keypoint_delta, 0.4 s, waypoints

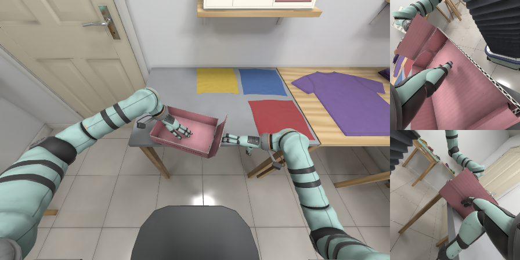R 166 511 238, -34 93 12, -88 -36 30, 81, tips 13 -32 89, 18 110 89, 3 112 90. L -108 510 323, -19 97 15, -96 -22 19, 25, tips 46 -87 63, 22 -120 81, 3 -128 86. Base. Head 0 45. Camera 1281, 0 84 54, 100 0 0

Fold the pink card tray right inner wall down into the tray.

R493495506505499498504503498t500500500i500501500m499501499 L503506500505500498476496503i500499500m502509509 B500500500
